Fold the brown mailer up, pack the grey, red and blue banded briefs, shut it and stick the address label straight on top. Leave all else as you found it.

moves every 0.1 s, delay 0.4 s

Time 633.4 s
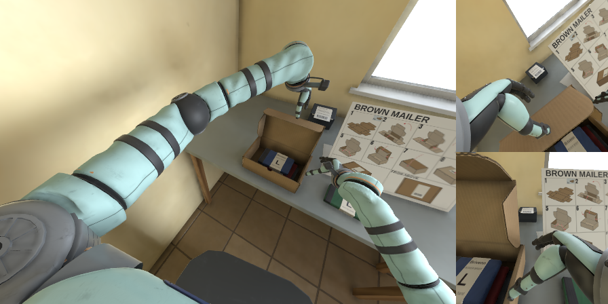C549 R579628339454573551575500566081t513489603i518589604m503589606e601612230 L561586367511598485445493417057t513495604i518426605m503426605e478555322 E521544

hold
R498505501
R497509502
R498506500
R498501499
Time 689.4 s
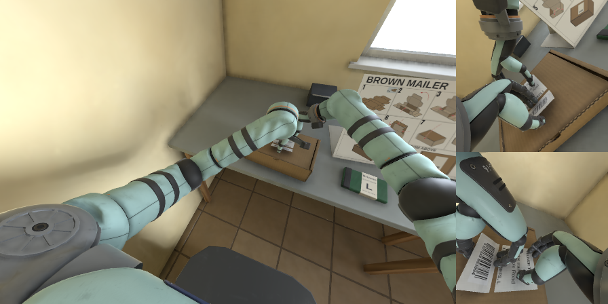C552 R551615358476596488443496582037t513514604i518564605m503564605e588574274 L543616343497600494454493412027t512481605i518442606m504441605e468598304 E521544

L499502499i501497500
L499504498i501497500m500498500
Rm500505502 L498506497t501503500i501494500m500496500
L498506497t501502500i501495500m500498500
L499506497t500505500i501492500m500495500
L499506497499501501500t500503500i501494500
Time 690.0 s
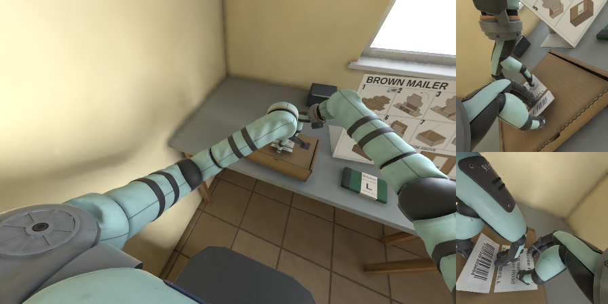C552 R551615358476596488443496582037t513514604i518564605m503564605e589574274 L543616343497600494454493412029t512482605i517440605m504440605e468599304 E521544

L499506497t500505499i501491500m500493500
L499506497t500502500i501493501m500495501
L499506497t500506500i501489501m500491501
L499506497i501490500m500491501
Lt500503500i501490500
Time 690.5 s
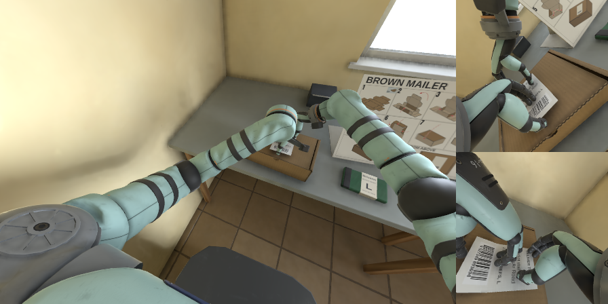C552 R551615359476596488443496582037t513514604i518564605m504565605e589574275 L543616342498600495454495412039t512486605i518435604m504435605e467600304 E521544

R500506499m500504502 L500506500m500494501
hold
Li502493500
Rm500503502 Li502493501
L498505497
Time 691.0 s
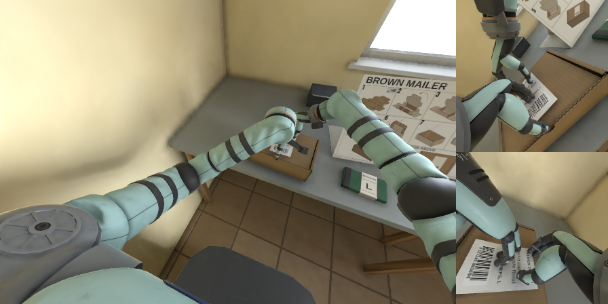C552 R551615359476596488444496582037t513514604i518564605m503565605e589574275 L542616341498600495453495412051t512492605i517429605m503429604e467601304 E521544

L496504493m500495502
L495503491498500502500m500498501
L494503489497500502500i501499500m500502501
L494503489i499505500m500507501
L493503489i499506500m500510501
R500505498m499504502 L493502489i499506500m500511501
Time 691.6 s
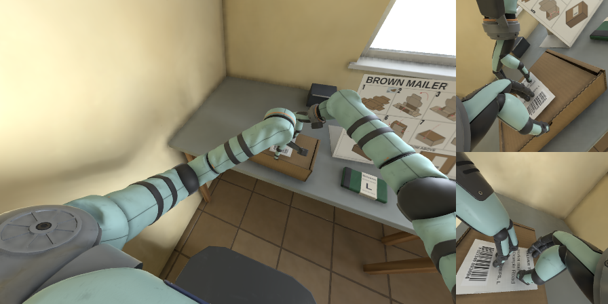C552 R551616359476596488443496582037t513514604i518564605m504564605e588574275 L541616338498600496453495412058t512492604i519422606m503421605e466602303 E521544

L494502490m500511500
Rm498504503 L496502493498500502500m501508500
Lm501506500
Lm500502500
Li500502500m500498500
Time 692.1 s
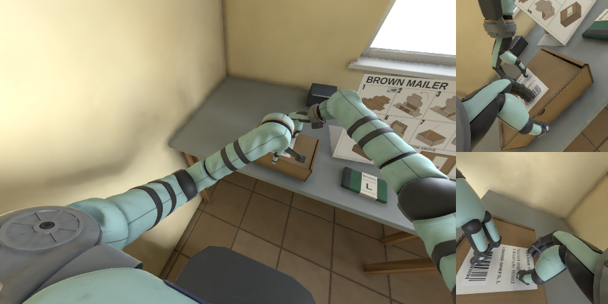C552 R551615359476596488443496582037t513514604i518564605m504564605e588574274 L538616332497600494453493412053t512492604i518428606m503426606e465605299 E521544

R500506498m499504502 Li500503500m500496500
R498506495 L500502500
R497505491
R495506489 L499503500499500500500i500504500m499498500
R494506488497500500500
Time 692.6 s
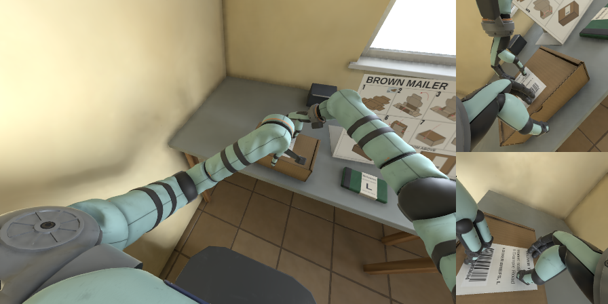C552 R551615359476596488443496582037t513514604i518564605m503564606e589574274 L538616331496600493453492412051t512492604i518427606m504432606e465606298 E521544

R493506487m501498501 Li500502500
R495506488m501497501 Lm500498500
Rm502496501 Lm500498500
R498505496m502495501 L499503500
Rm502494500 Li501502500
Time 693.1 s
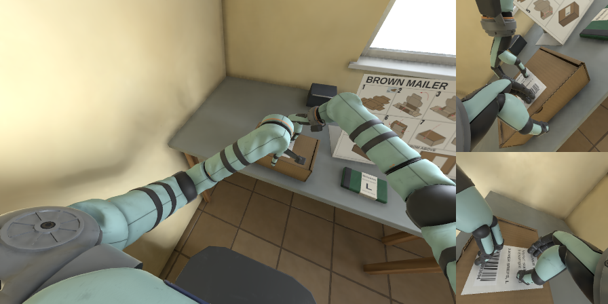C552 R549615355476596488444496583039t513514604i518564605m502569606e592576272 L537616331496600493453492412051t512492605i517429605m503430605e464606298 E521544

Rm501494500 Lm500498500
R500505498m500494500
R503506500501499501500 Li500502500
R507506503503499503500m499495500
R509505506502500502500m499496500
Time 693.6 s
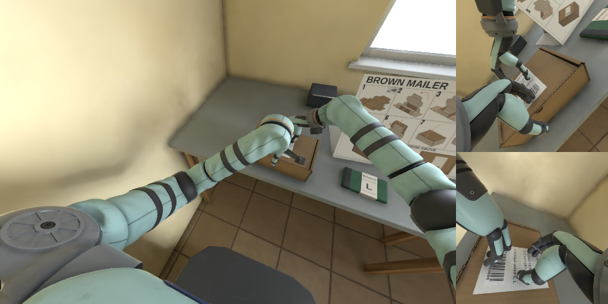C552 R548615353475596487444496583038t513514604i518564605m504567606e594577270 L538616331497600493453492412051t512492605i518429605m504429605e465606298 E521544

R507505508
R506504509t496500500m499499500 Lm500500501
R507504510m498501501 L499504500
R508504509t494501500
R508504509t494501500m498502501
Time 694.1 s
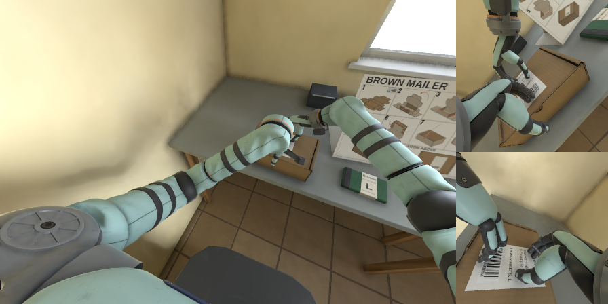C552 R550616355472596491443491582036t516514604i518564605m505561605e593579270 L538616332496600493453492412052t512492605i518428605m503428605e465606299 E521544

R507505509t493501500 L500504500i500502501m499501501
R506505509m499503501 Lm499502501
R504505505t492501500m499504501
Rm499505501 Lm500502501
Rt491501500 Li500501500
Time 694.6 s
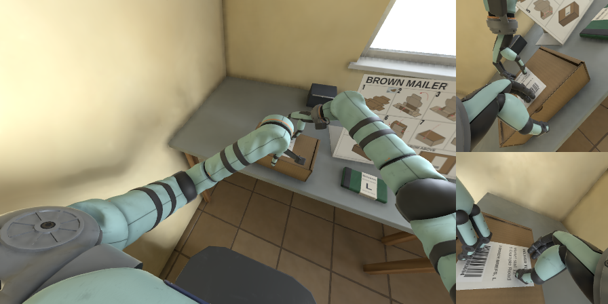C552 R553616361472596490443492582035t516514604i518564605m503561605e588575275 L538616332496600494453493412052t512492605i518429605m504427605e465606299 E521544

Rt490501499m500501499
Rt489501499m501500499 L500504499m500502501
Rm501499500 L505503498
R501504500t488502499 L511503497
R502504500t488502499 L514503496499499500500i500499500
Rt488503499 L514503496
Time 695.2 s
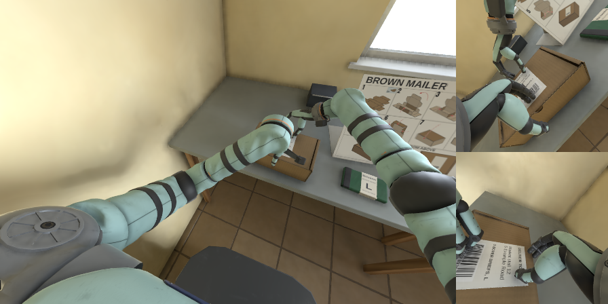C552 R554616362473596490444493582038t516514605i518564605m502565606e585573277 L538616332497600494453493412051t512492605i518430606m503428605e465606299 E521544

L512503501m501497501
Rt488502499 L510503506
L508503510i500498500m501494501
Rt490501499 L507504513i501496500
L506504515i501494500m501493500
